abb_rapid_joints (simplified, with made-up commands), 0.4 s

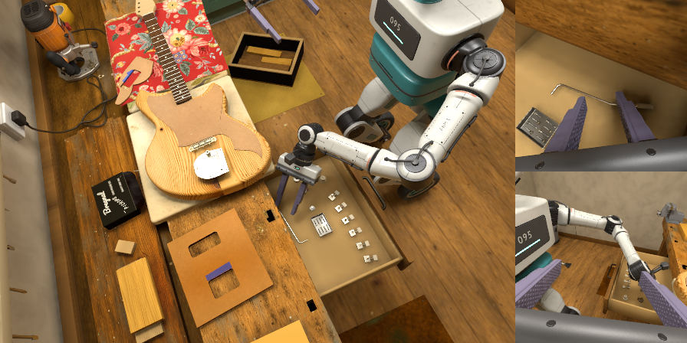R joints 75 45 -38 90 -42 91 -40, 404 -105 418, -27 89 -37, 96 25 -9, 128. L joints 76 31 -93 90 -144 87 101, 622 244 52, 54 40 -74, 60 -80 0, 48. Torso joints 200. Camera 733 645 1124, -6 -46 -88, -91 38 -13
T_ROB_R: MoveAbsJ [74.8,45.0,-37.5,90.4,-41.9,91.0,-40.3], v10, fine, tool0;
T_ROB_R: g_MoveTo 128.0;
T_ROB_L: MoveAbsJ [76.2,31.5,-92.7,89.9,-143.9,86.8,101.3], v10, fine, tool0;
T_ROB_L: g_MoveTo 47.9;
Set_torso [199.8];

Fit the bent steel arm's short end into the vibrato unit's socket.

T_ROB_L: MoveAbsJ [73.8,27.8,-92.7,80.1,-144.2,83.7,101.5], v100, fine, tool0;
T_ROB_L: g_MoveTo 45.0;
